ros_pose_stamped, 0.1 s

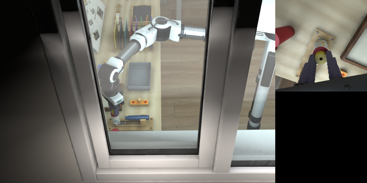R 703 409 101, -1 0 -100, 82 -57 0, 22. Base. Camera 176 1437 1433, 25 -64 -73, -95 -31 -6
pose: {position: {x: 0.7026, y: 0.4087, z: 0.1010}, orientation: {x: -0.887, y: -0.462, z: 0.005, w: 0.000}}
gripper: {position: 0.0223}
base: {forward: 0.0000, left: 0.0000, turn_left: 0.000}

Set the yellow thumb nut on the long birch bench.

pose: {position: {x: 0.7022, y: 0.4092, z: 0.1015}, orientation: {x: -0.746, y: -0.666, z: 0.007, w: 0.004}}
gripper: {position: 0.0003}
base: {forward: -0.0001, left: -0.0003, turn_left: 0.000}
